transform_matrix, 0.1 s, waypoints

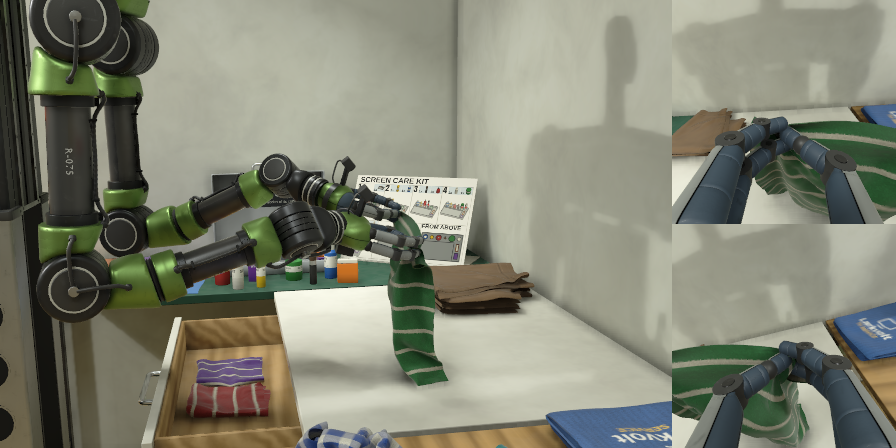R 601 -90 1069, 96 4 -28, -1 -99 -17, 0, tips 0 -1 142, 12 3 146, -12 10 144. L 601 82 1100, 96 4 -28, 0 -98 -17, 0, tips 0 4 144, 12 -5 146, -12 3 144. Base. Camera 292 -1324 1326, 14 98 -17, 99 -14 -2
right matrix: 0.279 -0.005 0.960 0.601 -0.166 -0.985 0.043 -0.090 0.946 -0.172 -0.276 1.069; gripper: 0.000; thumb: 0.000 -0.001 0.142; index: 0.012 0.003 0.146; middle: -0.012 0.010 0.144
left matrix: 0.281 -0.005 0.960 0.601 -0.168 -0.985 0.044 0.082 0.945 -0.174 -0.277 1.100; gripper: 0.000; thumb: 0.000 0.004 0.144; index: 0.012 -0.005 0.146; middle: -0.012 0.003 0.144
base: 0.000 0.000 0.000

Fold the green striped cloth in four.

right matrix: 0.306 -0.003 0.952 0.581 -0.156 -0.987 0.047 -0.089 0.939 -0.163 -0.302 1.086; thumb: 0.000 0.023 0.125; index: 0.012 -0.021 0.131; middle: -0.012 -0.009 0.135
left matrix: 0.299 -0.010 0.954 0.581 -0.156 -0.987 0.039 0.082 0.941 -0.161 -0.297 1.121; gripper: 0.001; thumb: 0.000 -0.025 0.124; index: 0.012 0.021 0.131; middle: -0.012 0.022 0.132
